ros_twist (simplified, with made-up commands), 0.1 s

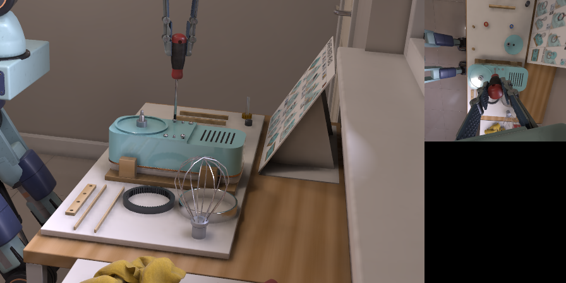R 465 -44 1025, 0 1 -100, 96 30 0, 31. Base. Camera 685 -1514 1366, -8 93 -35, 99 11 6

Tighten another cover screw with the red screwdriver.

twist: {linear: {x: -0.013, y: 0.009, z: 0.000}, angular: {x: -0.02, y: -0.06, z: -0.97}}
gripper: {position: 0.022}
cmd_vel: {linear: {x: 0.000, y: 0.000}, angular: {z: 0.00}}
